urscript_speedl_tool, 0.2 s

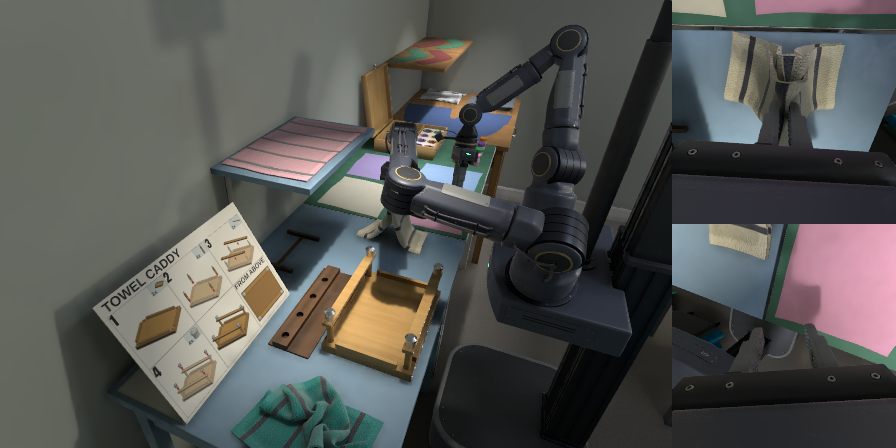R 403 632 1229, -10 96 -25, 4 26 96, 46. L 195 654 1148, 0 100 0, 88 0 -47, 9. Base. Camera 794, 0 54 84, 100 0 0

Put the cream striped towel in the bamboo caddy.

speedl(in_tool([0.000, 0.000, 0.000, 0.00, 0.00, 0.00]), a=5) # right
rq_move(147) # right
speedl(in_tool([0.003, 0.014, -0.152, 0.00, 0.00, 0.00]), a=5) # left
rq_move(243) # left
set_base([0.000, 0.000, 0.00])
